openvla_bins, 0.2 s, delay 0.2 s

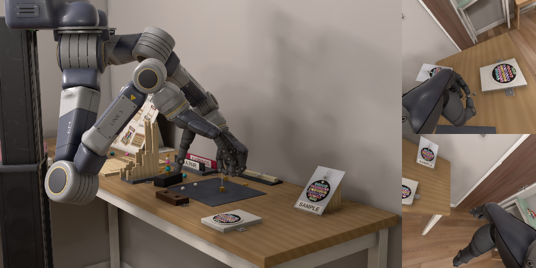R 7 74 1246, 1 98 18, 99 -3 10, 96, tips 15 -12 123, 21 106 124, 4 106 125, -13 107 122, -28 104 102. L 88 129 1667, -5 99 10, -83 -10 55, 1, tips 17 -34 106, 18 -57 108, 6 -44 70, -10 -40 63, -21 -39 57. Base. Camera 528, -2 -98 -18

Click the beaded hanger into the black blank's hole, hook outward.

128 128 128 128 128 128 255 128 128 128 128 128 128 128 128 128 128 128 128 128 128 128 133 152 105 129 149 133 0 128 128 128 128 128 128 128 128 128 128 128 128 128 128 128 128 128 128
